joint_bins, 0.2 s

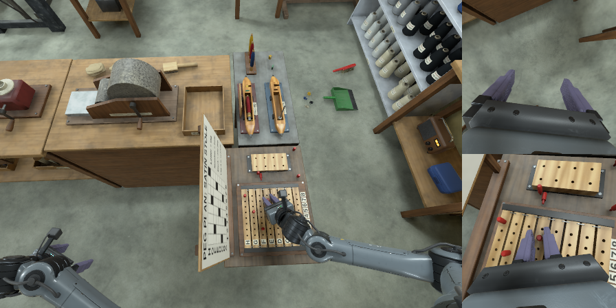R joints -2 49 -68 109 29 -42 -137, 326 -190 38, 61 12 -78, 19 -98 0, 21. L joints -5 -5 46 110 30 -102 66, 267 504 124, 10 -5 -99, -63 -78 -3, 94. Torso joints 593. Base. Head -12 68. Camera 216 -12 888, 37 -8 -93, -21 -98 0

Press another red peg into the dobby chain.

128 129 128 129 128 127 128 57 128 128 128 128 128 128 128 255 128 128 128 128 128 128
